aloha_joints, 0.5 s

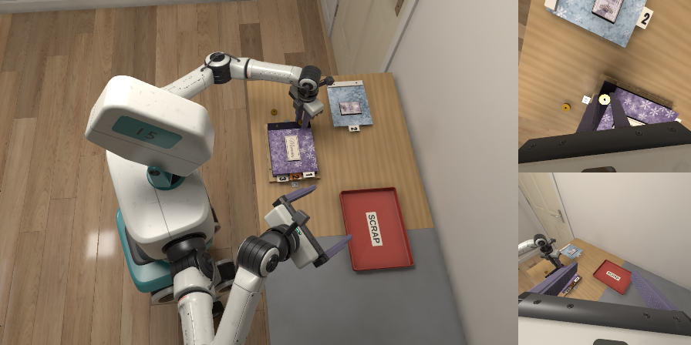R joints 26 116 30 122 -59 69 38, 385 -267 1273, 77 25 -58, 21 -97 -13, 128. L joints 79 28 -72 68 -104 98 53, 575 198 866, 0 0 -100, 26 -97 0, 25. Torso joints 310. Base. Camera 108 -504 2193, 17 39 -91, 93 -37 1
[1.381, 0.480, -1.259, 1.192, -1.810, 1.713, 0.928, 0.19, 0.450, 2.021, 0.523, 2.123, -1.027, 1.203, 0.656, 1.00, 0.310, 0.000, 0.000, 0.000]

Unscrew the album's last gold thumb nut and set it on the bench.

[1.348, 0.472, -1.196, 1.195, -1.857, 1.744, 1.973, 0.00, 0.450, 2.021, 0.523, 2.124, -1.027, 1.203, 0.657, 1.00, 0.310, 0.000, 0.000, 0.000]
